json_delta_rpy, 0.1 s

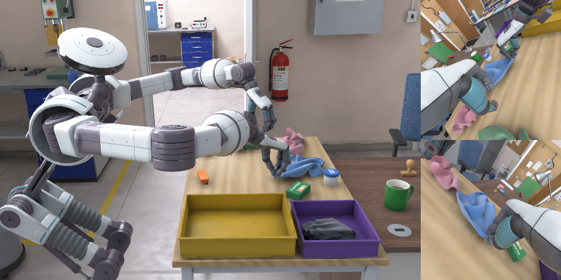R 834 -42 52, 13 3 -99, 96 24 13, 0, tips 20 44 154, 27 64 155, 7 60 153. L 791 198 144, 0 -1 -100, -71 71 -1, 35, tips 21 -30 153, 30 -85 155, 6 -86 155. Base. Camera 621 -1490 757, -3 93 -37, 100 2 -3

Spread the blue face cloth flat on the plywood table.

{"right": {"position": {"x": -4.8, "y": -1.5, "z": 0.3}}}
